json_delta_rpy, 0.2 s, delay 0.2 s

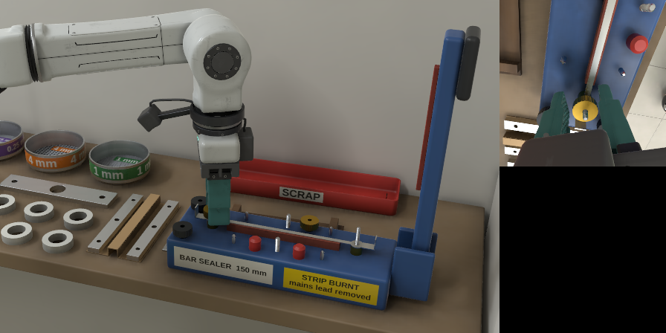R 775 -298 79, 0 -1 -100, -98 -21 0, 33. Camera -92 -416 618, 88 8 -48, 10 -99 3

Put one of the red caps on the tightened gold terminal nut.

{"arm": {"position": {"x": -1.6, "y": -2.1, "z": 16.8}, "rotation": {"roll": 0.0, "pitch": -0.5, "yaw": -1.0}}}
